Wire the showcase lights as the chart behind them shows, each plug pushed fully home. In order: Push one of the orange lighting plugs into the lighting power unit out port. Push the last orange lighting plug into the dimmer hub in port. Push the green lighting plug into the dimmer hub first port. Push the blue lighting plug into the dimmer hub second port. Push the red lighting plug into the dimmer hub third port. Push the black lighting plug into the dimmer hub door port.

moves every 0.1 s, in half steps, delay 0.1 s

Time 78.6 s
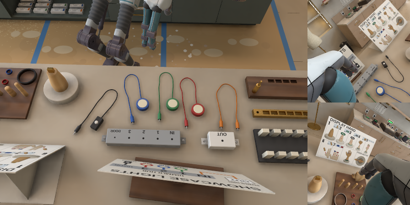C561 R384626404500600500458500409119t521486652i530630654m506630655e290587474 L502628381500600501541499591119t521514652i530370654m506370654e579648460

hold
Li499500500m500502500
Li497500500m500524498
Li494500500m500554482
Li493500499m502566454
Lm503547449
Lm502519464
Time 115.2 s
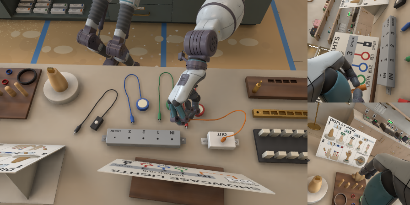C561 R384626404500600500458500409119t521486652i530630654m506630655e290587474 L526680327533572439574521564000t525455632i527430634m509444579e584651475

L454520471474508453500t501485493i503515492
L466522478479506460500
L479522488485504470500
L490520494489502482500
L495514497494502490500t501488494i500512493m500500499
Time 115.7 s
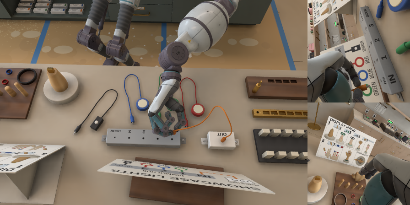C561 R384626404500600500458500409119t521486652i530630654m506630655e290587474 L516684319550540423583502555000t525455633i529430635m509444579e581649464

Lt500492496i499509495
Lt500493497i500507496
hold
hold
hold
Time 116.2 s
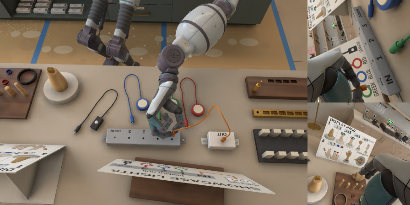C561 R384626404500600500458500409119t521486652i530630654m506630655e290587474 L516686319551536422584500554000t525455633i527430635m509444578e580648463

hold
L503502499
hold
hold
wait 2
L499510502493500505500
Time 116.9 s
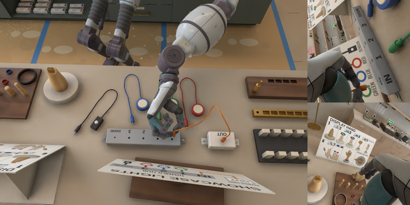C561 R384626404500600500458500409119t521486652i530630654m506630655e290587474 L516686318551536422584500554000t525455633i527430635m509444578e581649463

L498520503486500508500
L498524503487500506500t501492496i501508495m500500501
L497522501491500504500t501491495i502510494e498506499
L497516501495500501500t501489495i502511494e499498497
L499510502t501491496i502510495
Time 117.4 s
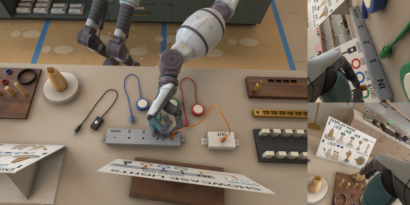C561 R384626404500600500458500409119t521486652i530630654m506630655e290587474 L516690319550532419583508554000t525455633i527430635m509444578e581651464

L499508502t501493497i502507496m500500499
L500506500
L501506498
L500508500
L500510500i501508495m500500501
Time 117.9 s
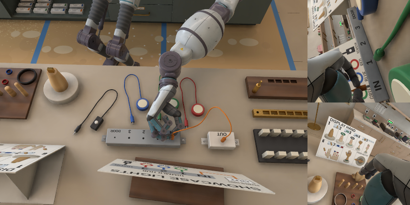C561 R384626404500600500458500409119t521486652i530630654m506630655e290587474 L515692319549531419584509554000t525455633i528430635m509444578e581651464

L500510500t501491495i501510494
Lt502489495i502511494
Lt502487494i502513493
Lt502486493i502514491
Lt503485492i502516490
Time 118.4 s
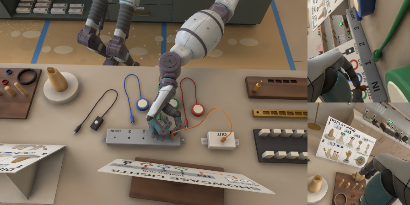C561 R384626404500600500458500409119t521486652i530630654m506630655e290587474 L515693319549531419584509554000t524455633i528430635m509444579e580651464

hold
L501506498
Li499516489
hold
hold
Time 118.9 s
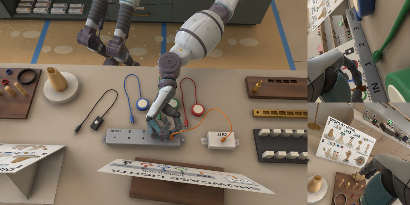C561 R384626404500600500458500409119t521486652i530630654m506630655e290587474 L515693319549531419584509554000t523455633i532430636m509444579e580651464

L499502502499500502500t506486493i503514491
L499504502498500503500t505487494i503513492
L501506503498500503500t504489495i502511493m500500499
L502510501t504487494i502513492
L501512498t504486493i502514491
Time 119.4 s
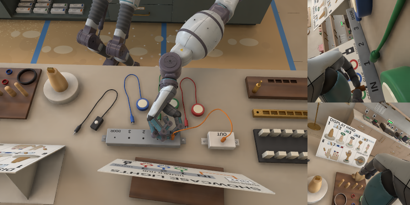C561 R384626404500600500458500409119t521486652i530630654m506630655e290587474 L515694320549531418583511554000t524456633i528430635m509444579e581652465

L499514497t504484492i503515490
L499518497t505484492m500500501
L501518498i503516490
L504516500i498517489
hold
